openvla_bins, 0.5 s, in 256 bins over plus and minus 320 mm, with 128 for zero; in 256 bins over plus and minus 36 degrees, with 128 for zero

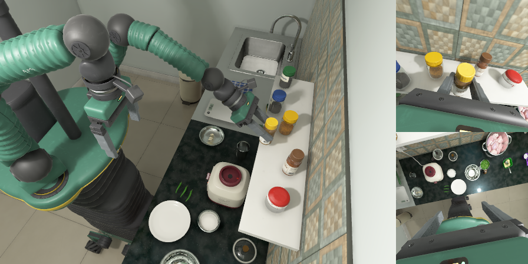R -184 4 622, 0 62 79, -30 75 -59, 110. L 239 0 827, 75 61 25, -40 72 -56, 42. Camera 1221, 0 -62 -79

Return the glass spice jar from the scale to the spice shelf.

128 128 128 128 128 128 255 158 140 120 128 128 129 75
